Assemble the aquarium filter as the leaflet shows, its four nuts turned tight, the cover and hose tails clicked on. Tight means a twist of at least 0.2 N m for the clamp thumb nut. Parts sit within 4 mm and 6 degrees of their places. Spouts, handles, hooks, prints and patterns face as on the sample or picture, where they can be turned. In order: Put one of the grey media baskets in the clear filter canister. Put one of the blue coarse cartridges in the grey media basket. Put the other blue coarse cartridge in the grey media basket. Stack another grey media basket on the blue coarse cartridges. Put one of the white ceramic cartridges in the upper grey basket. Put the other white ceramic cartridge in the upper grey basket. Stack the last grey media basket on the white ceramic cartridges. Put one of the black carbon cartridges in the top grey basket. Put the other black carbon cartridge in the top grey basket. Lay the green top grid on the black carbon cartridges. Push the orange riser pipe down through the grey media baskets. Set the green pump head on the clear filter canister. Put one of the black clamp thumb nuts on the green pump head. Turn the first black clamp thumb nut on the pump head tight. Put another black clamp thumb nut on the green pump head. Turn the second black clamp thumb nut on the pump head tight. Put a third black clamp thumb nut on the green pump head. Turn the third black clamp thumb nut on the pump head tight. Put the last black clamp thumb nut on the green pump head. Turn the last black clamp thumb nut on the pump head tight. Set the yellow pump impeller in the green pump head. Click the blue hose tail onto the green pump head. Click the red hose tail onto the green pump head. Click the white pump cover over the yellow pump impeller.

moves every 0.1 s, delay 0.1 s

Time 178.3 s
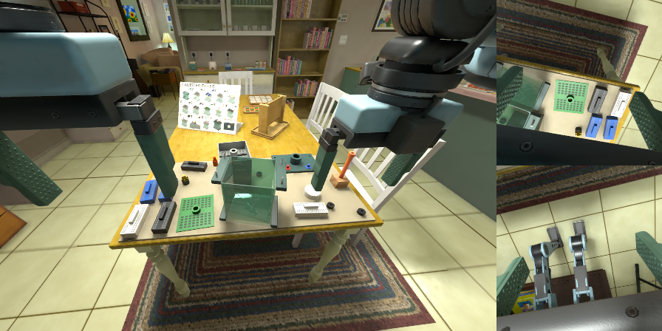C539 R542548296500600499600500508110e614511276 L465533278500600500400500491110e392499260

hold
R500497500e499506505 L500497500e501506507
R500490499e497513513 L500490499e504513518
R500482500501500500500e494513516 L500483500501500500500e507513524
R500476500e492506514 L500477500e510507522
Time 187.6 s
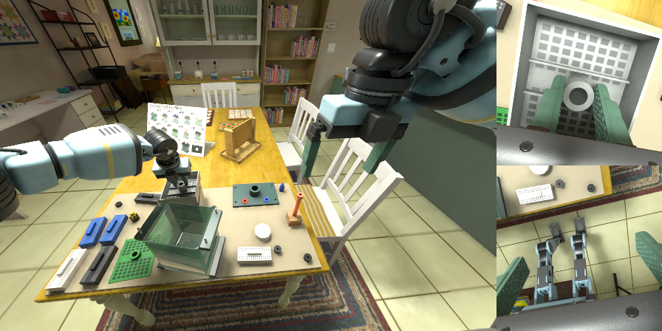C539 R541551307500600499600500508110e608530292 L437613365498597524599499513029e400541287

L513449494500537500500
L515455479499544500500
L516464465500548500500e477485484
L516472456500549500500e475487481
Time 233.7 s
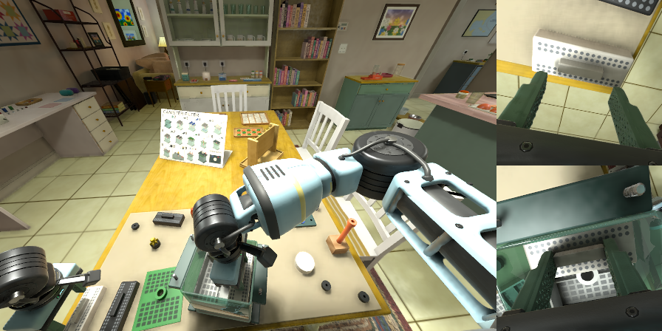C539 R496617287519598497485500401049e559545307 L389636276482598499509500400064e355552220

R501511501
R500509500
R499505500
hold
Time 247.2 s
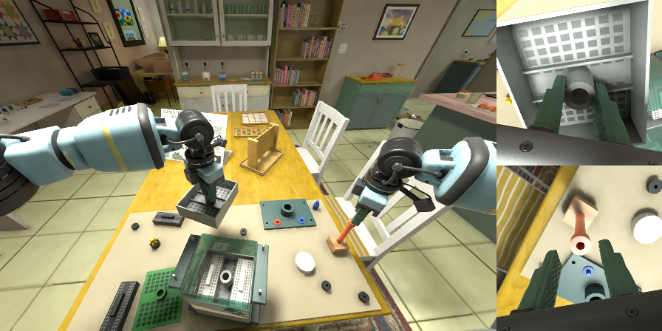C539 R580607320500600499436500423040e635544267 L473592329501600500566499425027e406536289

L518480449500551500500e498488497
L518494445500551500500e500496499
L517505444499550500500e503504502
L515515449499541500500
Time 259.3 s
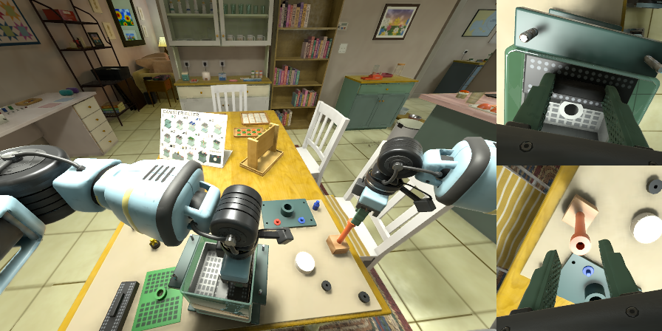C539 R580607320500600499436500423040e635544267 L497610287500600500485500401049e420545294

L500513501499500500500
L500511500e501503500
L500509500
hold
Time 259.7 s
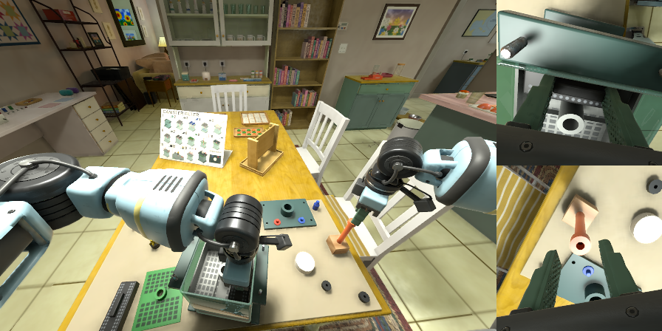C539 R580607320500600499436500423040e635544267 L497616287499600499485499401049e421548294

L500502500
L500501500500500500500
hold
L500501500500500500513
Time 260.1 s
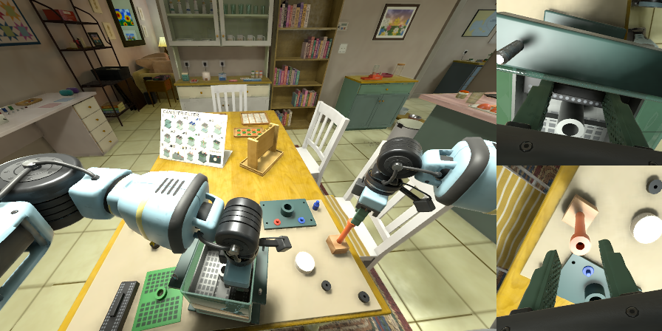C539 R580607320500600499436500423040e635544267 L497617287500600500485500401049e421548294

hold
hold
hold
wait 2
L500489500
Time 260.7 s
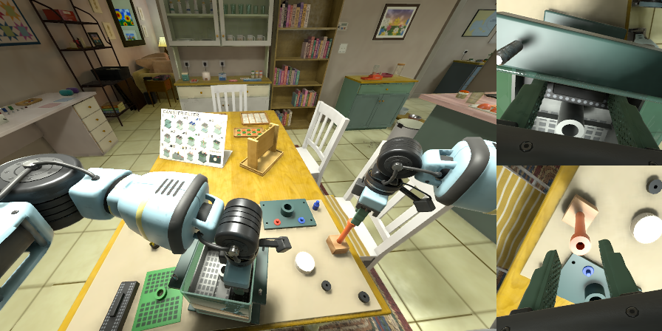C539 R580607320500600499436500423040e635544267 L497617287500600500485500401062e421549294

L497478500
L486467499
L472461497500499500500
L454467495500497500500
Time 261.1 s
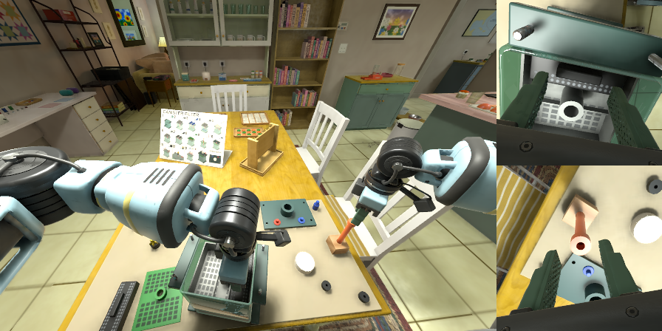C539 R580607320500600499436500423040e635544267 L494609286500600500485500401062e417544293

L440479493499496500503
L432491493499495500500e434496464
L431501493500495500500e433500455
L431509492500495500500e436507447
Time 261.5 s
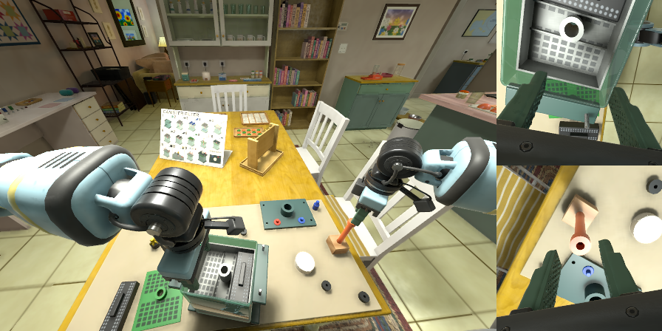C539 R580607320500600499436500423040e635544267 L471598284500600500490500400065e393538282

L432514492500496501500e443512442
L433521492500496501500e450515437
L435527493500495501500e458516434
L440533493499495500500e469516437
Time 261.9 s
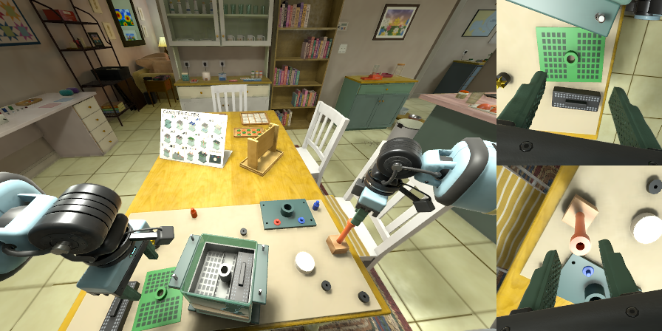C539 R580607320500600499436500423040e635544267 L441604281501600500497500400065e367543257

L445539494499495500500
L454548495500496501500
L465551496
L480544497500499501500
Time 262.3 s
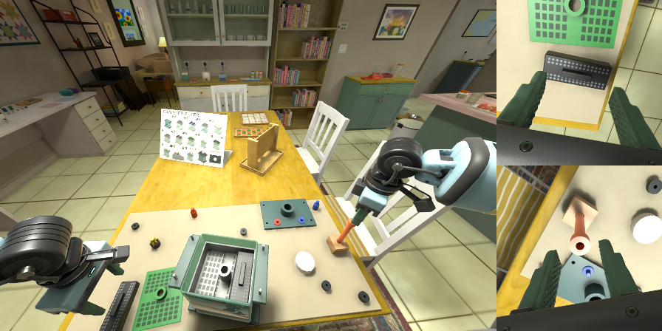C539 R580607320500600499436500423040e635544267 L418622279501600500504500400065e357550233

L491533499
L498517500
L500506500
hold
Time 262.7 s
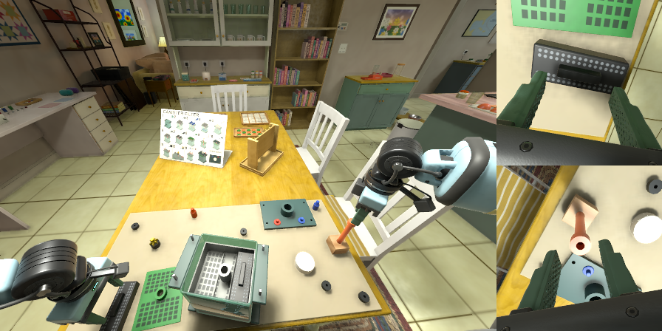C539 R580607320500600499436500423040e635544267 L412636278501600500505500400065e357554231

hold
L500508500
L501516500501500499500
L501518500
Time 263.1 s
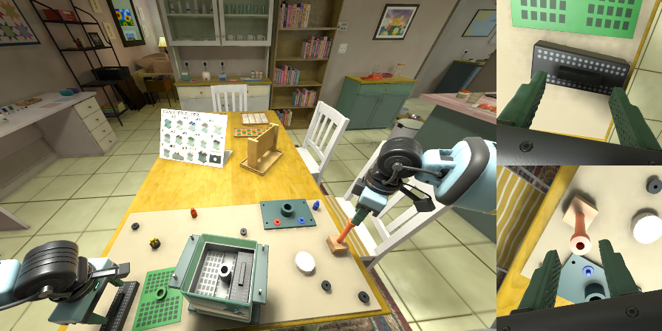C539 R580607320500600499436500423040e635544267 L412638279501600500505500400065e357554231

L501514500
L500508500
hold
hold
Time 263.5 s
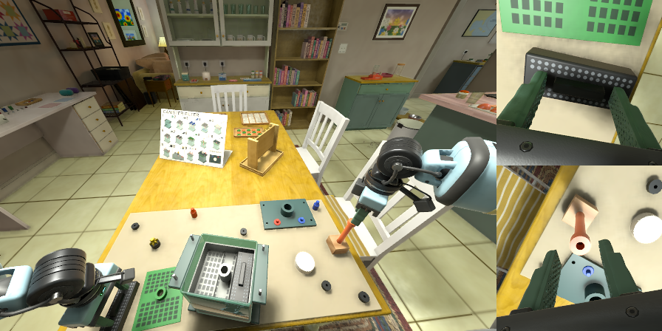C539 R580607320500600499436500423040e635544267 L413644278502600501505500400065e358556233

L500500500500499500460
L500500500500500500460
L500500500500500500460e500497502
L500500500500500500460
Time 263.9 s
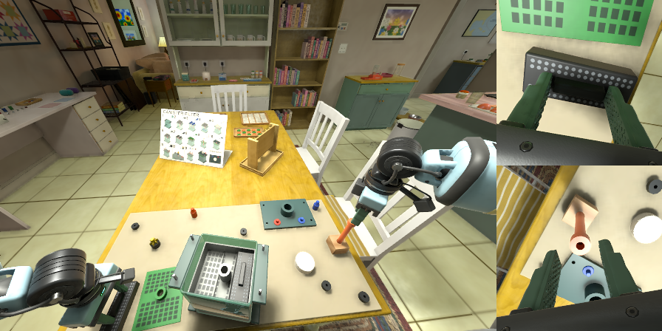C539 R580607320500600499436500423040e635544267 L413644279502600501505501400050e358556233

L500500500500500500490
L500500500500500500490
L500500500500500500490
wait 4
L500488500
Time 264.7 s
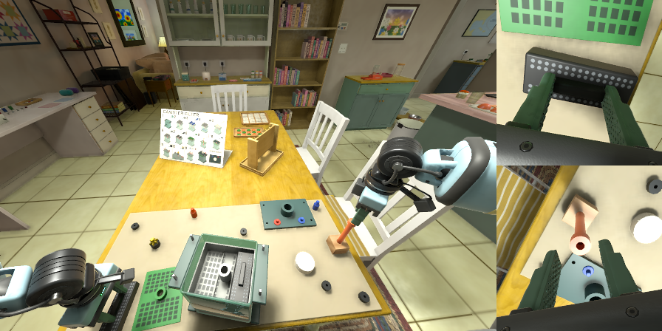C539 R580607320500600499436500423040e635544267 L413644278502600501505500400049e358555233

L501474500
L506457501500501500500
L511444502500502500500
L519439504500503500500
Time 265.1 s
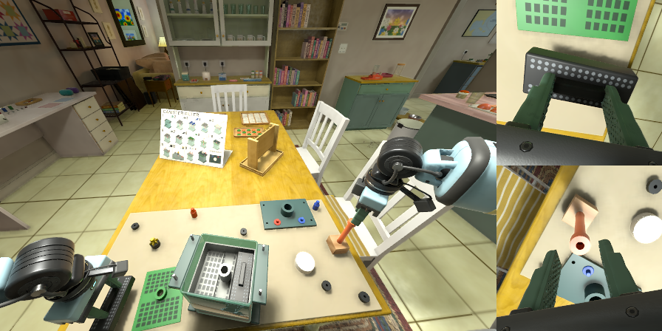C539 R580607320500600499436500423040e635544267 L414630279502600501504501400049e357552230

L528441506499504500500e505481523
L537444508499505500500
L543448509500505500500
L549455509500506500500
